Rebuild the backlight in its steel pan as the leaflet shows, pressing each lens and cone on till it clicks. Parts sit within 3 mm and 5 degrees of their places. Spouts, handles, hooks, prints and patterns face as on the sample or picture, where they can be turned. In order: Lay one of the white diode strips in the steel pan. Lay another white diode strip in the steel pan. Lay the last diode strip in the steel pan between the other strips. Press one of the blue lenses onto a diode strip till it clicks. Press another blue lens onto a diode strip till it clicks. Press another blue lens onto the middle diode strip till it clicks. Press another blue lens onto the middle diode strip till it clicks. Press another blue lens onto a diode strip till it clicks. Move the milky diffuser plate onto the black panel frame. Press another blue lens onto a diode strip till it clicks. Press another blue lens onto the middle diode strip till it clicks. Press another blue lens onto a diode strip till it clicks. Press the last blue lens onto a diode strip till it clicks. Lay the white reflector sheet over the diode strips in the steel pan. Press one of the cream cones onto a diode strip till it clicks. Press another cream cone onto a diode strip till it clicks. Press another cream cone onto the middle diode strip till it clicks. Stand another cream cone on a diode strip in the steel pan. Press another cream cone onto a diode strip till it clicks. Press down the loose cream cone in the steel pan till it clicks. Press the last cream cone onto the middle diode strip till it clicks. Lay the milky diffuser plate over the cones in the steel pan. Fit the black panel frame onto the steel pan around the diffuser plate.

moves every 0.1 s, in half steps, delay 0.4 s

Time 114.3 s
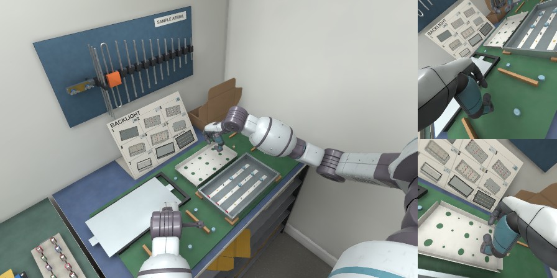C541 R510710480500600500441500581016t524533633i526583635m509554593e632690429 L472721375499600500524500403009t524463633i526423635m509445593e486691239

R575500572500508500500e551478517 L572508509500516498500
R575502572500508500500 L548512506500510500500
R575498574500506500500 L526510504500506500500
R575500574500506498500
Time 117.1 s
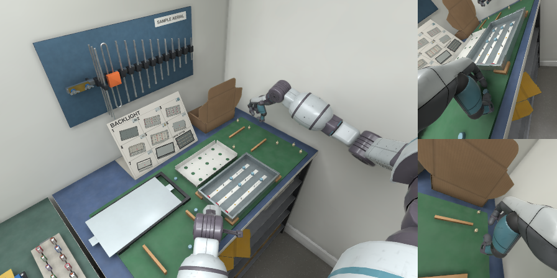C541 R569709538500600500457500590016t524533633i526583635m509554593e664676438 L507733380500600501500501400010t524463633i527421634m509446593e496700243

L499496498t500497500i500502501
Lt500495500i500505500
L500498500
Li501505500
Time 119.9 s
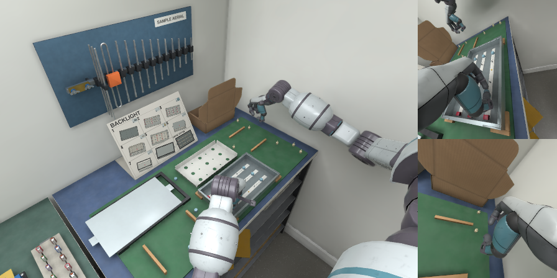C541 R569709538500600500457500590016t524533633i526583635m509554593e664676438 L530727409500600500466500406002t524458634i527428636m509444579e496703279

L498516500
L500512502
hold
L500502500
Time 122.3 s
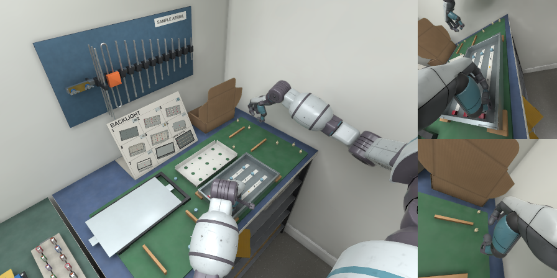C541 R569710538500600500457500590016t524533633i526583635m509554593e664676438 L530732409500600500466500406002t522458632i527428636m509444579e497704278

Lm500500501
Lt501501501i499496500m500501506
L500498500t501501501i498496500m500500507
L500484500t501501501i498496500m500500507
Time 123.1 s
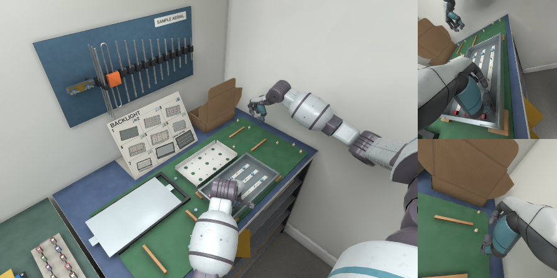C541 R569709538500600500457500590016t524533633i526583635m509554593e664676438 L530731409500600500466500406008t524462632i527422635m509445585e496703278

L445488489500468500500
L441502488500466500500
L441502490500466500500
L441500490500466500500
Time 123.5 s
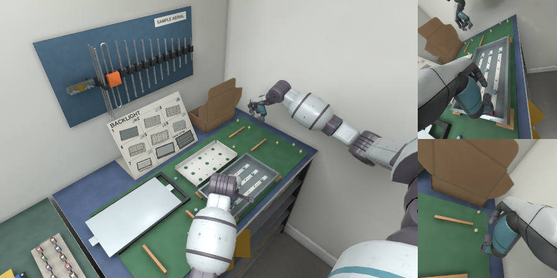C541 R569709538500600500457500590016t524533633i526583635m509554593e664676438 L525722409500600500476500403010t524463633i527421635m509446592e494702279

L441500490500466502500
L441502490500466502500
L443502488500466502500
L443502488500466502500
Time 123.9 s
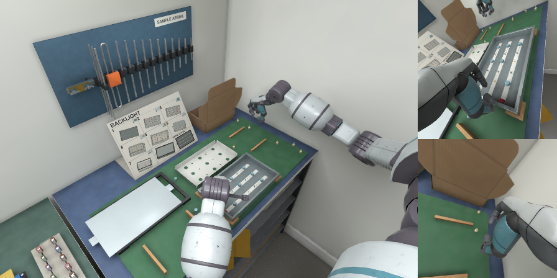C541 R569709538500600500457500590016t524533633i526583635m509554593e664676438 L512721406501600500501500400010t524463633i527421635m509445592e495703273

L443502490500468502500
L447504491500470502500
L455508491500474502500
L467512494500480500500
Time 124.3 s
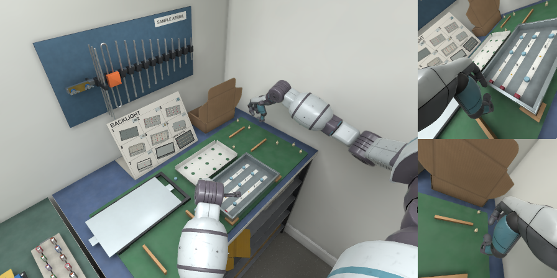C541 R569710538500600500457500590016t524533633i526583635m509554593e664676438 L499722403501600500527500404010t524463633i527421635m509445593e496704270

L480514497500488500500
L490508498500494502500
hold
hold
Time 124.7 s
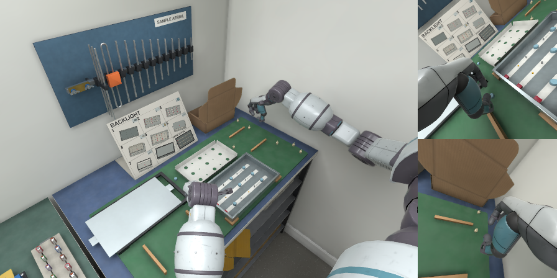C541 R569710538500600500457500590016t524533633i526583635m509554593e664676438 L488723401500600500547500412010t524463633i527421635m509445593e498705269

hold
L509514506
L515530508
L513536505
L505534503
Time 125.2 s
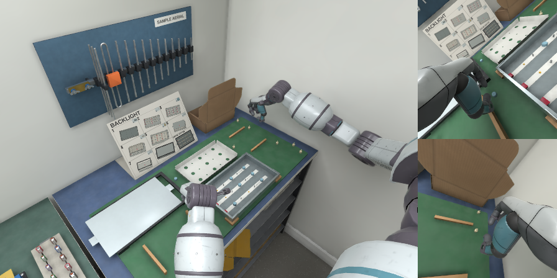C541 R569710538500600500457500590016t524533633i526583635m509554593e664676438 L486724401500600500550500414010t524463633i527421635m509445593e499706269

L502530500
L500526498
L500516500
Li499500501
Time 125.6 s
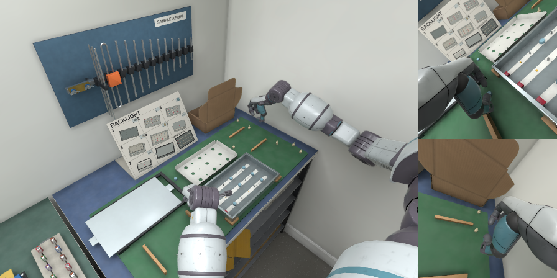C541 R569710538500600500457500590016t524533633i526583635m509554593e664676438 L488729402500600500550500414010t524463633i527421635m509445593e501707269

hold
hold
L500506498i499499502
L499502498t501499501
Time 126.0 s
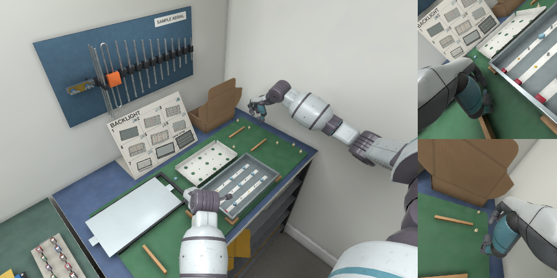C541 R569709538500600500457500590016t524533633i526583635m509554593e664676438 L489733402500600501550501414010t524463633i527421634m509445593e503708268

L499498498
L499496498
L498496500
hold
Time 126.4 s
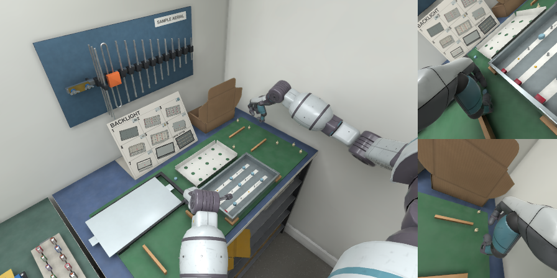C541 R569710537500600500457500590016t524533633i526583635m509554593e664676438 L489733402500600501550501414010t523463633i526421634m509445593e503708268

hold
Lt500499499i501503499
Lt500495499i501506499
Lt500496500
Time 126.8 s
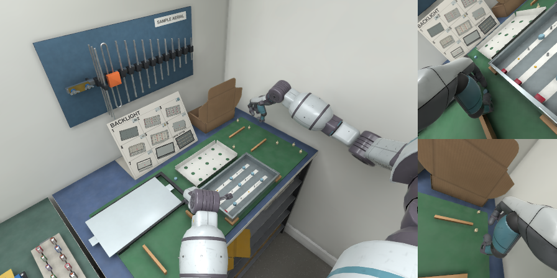C541 R569710538500600500457500590016t524533633i526583635m509554593e664676438 L489732402500600500550500414010t524462634i526420636m509445593e503708268

Lt500497500i501505500
Lt500498500i501505500
Lt500498500i501505500
Lt500501500i500501500
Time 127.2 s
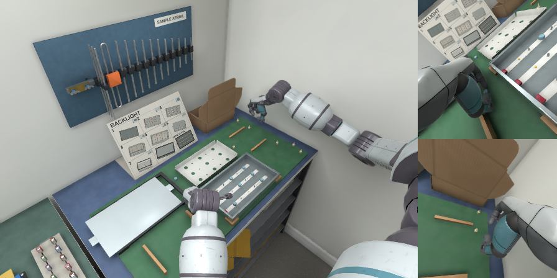C541 R569710538500600500457500590016t524533633i526583635m509554593e664676438 L488732402500600500550500414005t524460633i527424635m509445593e503708268

Lt500498498i500503498m500500499
Lt501495497i501505496m500501496
Lt501492496i501507496
L500498500m500500496
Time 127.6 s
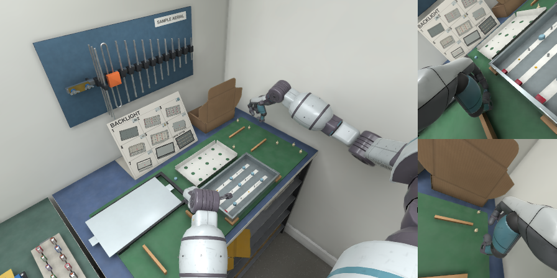C541 R569710538500600500457500590016t524533633i526583635m509554593e664676438 L488732402500600500550500414001t524458634i528428636m509445593e503708268

L500484500t501491496i501508496m500500496
L502466500m500500496e485490509
L520452509500504500500m500500496
L544450521498506500500m500500496
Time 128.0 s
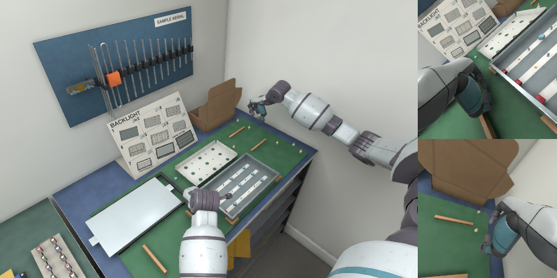C541 R569710538500600500457500590016t524533633i526583635m509554593e664676438 L488732402500600500550500414001t524459633i527429635m509446589e503708268

L570466536498510500500
L588484544500514500500m500500497
L594498546500514500500
L588500544500514500500m500499498
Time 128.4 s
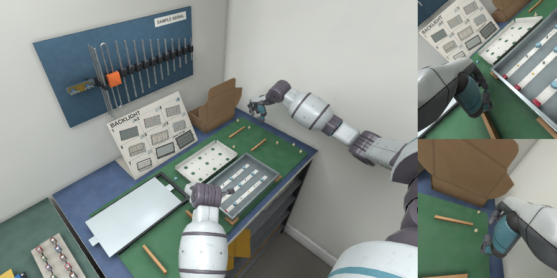C541 R569709538500600500457500590016t524533633i526583635m509554593e664676438 L491724403500600500549500413001t524459633i527429635m509446584e501707270

L579508540500512500500
L564518532500510498500
L537526517500506498500
L513530505e503504495
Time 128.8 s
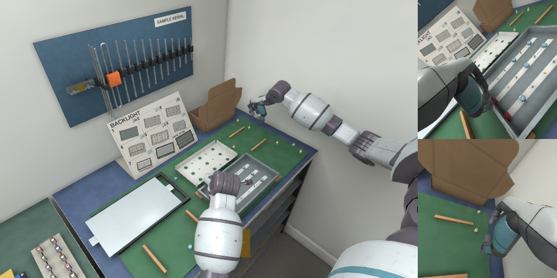C541 R569710538500600500457500590016t524533633i526583635m509554593e664676438 L510721413499600500540500408001t524459633i527429635m509446580e505709281

L502522499e498500491
Le499500494
hold
hold
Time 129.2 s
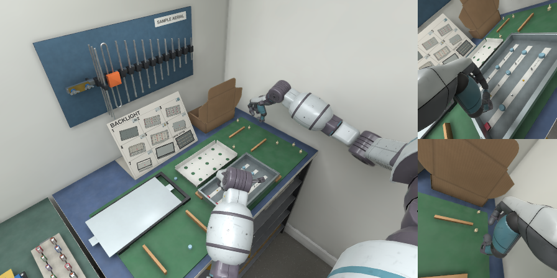C541 R569710538500600500457500590016t524533633i526583635m509554593e664676438 L521725418500600500535500406002t524459633i527429635m509445579e510711288

L498508500
L496516499
L496520499
L498516500
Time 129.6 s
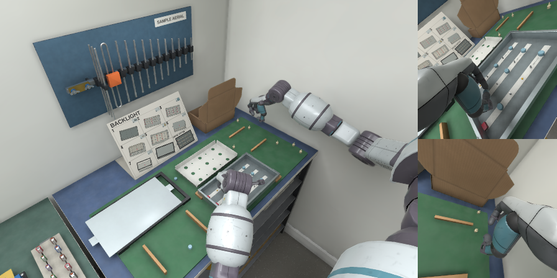C541 R569710538500600500457500590016t524533633i526583635m509554593e664676438 L521727418500600500535500406002t524459633i527429635m509445579e510711287

L500510500
hold
hold
hold
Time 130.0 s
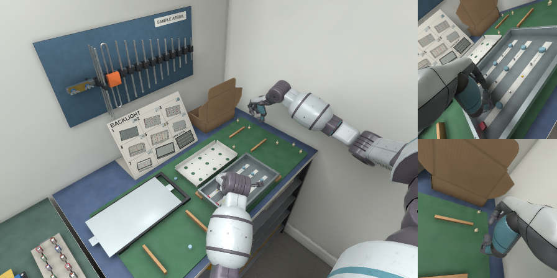C541 R569710538500600500457500590016t524533633i526583635m509554593e664676438 L521730418500600500535500406002t524459633i527429635m509445579e511711286

L500502500t503489495i502510495m500499500
L500506500t503483492i503516492
L500512500t504479489i504519489
L500520500
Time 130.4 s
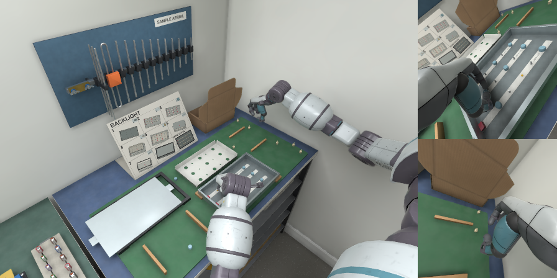C541 R569710538500600500457500590016t524533633i526583635m509554593e664676438 L521731418500600500535500406002t524459633i527429635m509445579e511711285

L500526500m500500499
L500532500t503479490
hold
hold
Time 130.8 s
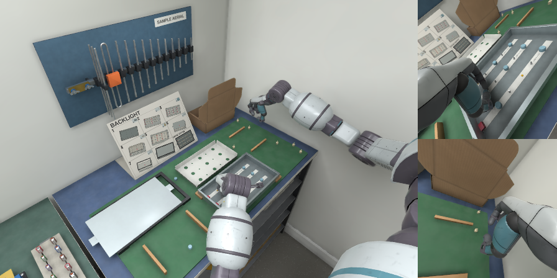C541 R569709537500600500457500590016t524533633i526583635m509554593e664676438 L521731418500600500535500406002t524459633i527429635m509444579e511711285

hold
hold
L499518498
L499508498t504484494i503515493
